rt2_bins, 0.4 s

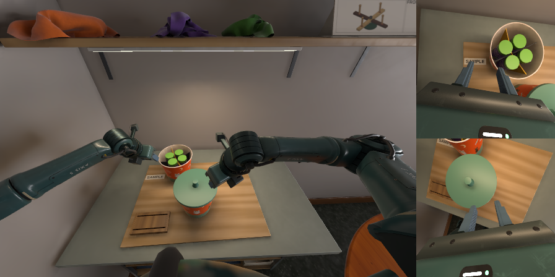R 389 -120 243, 36 14 -92, 36 -93 0, 40. L 609 124 192, 49 -19 -85, -35 -94 0, 52. Base. Camera 114 -20 628, 78 -19 -59, -23 -97 0

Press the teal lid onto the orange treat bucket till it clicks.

1 128 128 128 128 128 128 162 128 128 128 128 128 128 135 128 128 128
